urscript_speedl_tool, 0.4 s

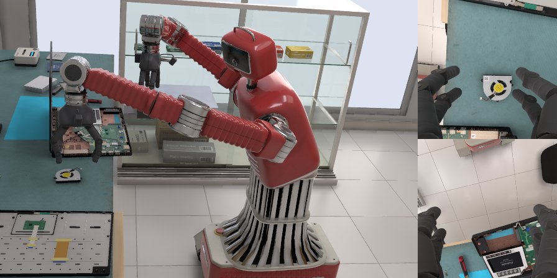R -139 720 1753, 1 100 0, -7 0 -100, 126, tips 18 -74 147, 18 74 147, -18 73 147, -18 -74 147. L -290 742 1293, 5 98 -20, -97 0 -25, 79, tips 18 48 147, 18 -47 147, -18 -47 147, -18 47 147. Camera 831, 4 45 89, 100 -10 0

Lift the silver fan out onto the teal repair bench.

speedl(in_tool([0.000, 0.000, 0.000, 0.00, 0.00, 0.00]), a=5) # right
rq_move(0) # right
set_thumb([0.000, 0.000, 0.000]) # right
set_index([0.000, 0.000, 0.000]) # right
set_middle([0.000, 0.000, 0.000]) # right
set_ring([0.000, 0.000, 0.000]) # right
speedl(in_tool([0.015, -0.065, -0.089, 0.00, 0.00, 0.00]), a=5) # left
rq_move(95) # left
set_thumb([0.000, 0.000, 0.000]) # left
set_index([0.000, 0.000, 0.000]) # left
set_middle([0.000, 0.000, 0.000]) # left
set_ring([0.000, 0.000, 0.000]) # left
